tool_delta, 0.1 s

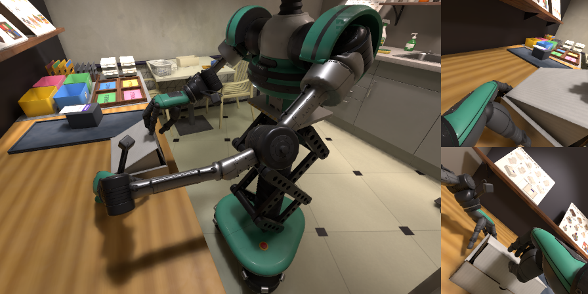R -191 307 538, -45 87 -17, -77 -48 -41, 16, tips 11 31 122, 25 63 129, 3 61 126, -13 60 122, -28 62 109. L -269 413 432, 12 69 71, 99 0 -16, 96, tips 15 12 123, 21 -105 124, 4 -106 125, -13 -107 122, -28 -104 102. Base. Camera 1291, 0 57 82, 100 0 0

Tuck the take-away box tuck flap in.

R490521506519502500503t502499501i498501499m501502500r500502500l500503500 L500500500t500500500i500499500r500500500l500500500 B500500500
